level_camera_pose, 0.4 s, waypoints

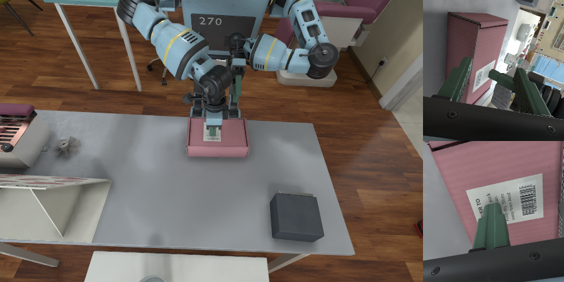R 28 592 481, 1 100 -4, -1 4 100, 0. L 117 548 620, -1 44 -90, 0 -90 -44, 55. Base. Camera 693, 3 80 60, 100 -4 0
R507648370501600496499504600000 L529637405499544410500410456055 B500500500

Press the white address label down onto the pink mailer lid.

R507651378502600497499503600000
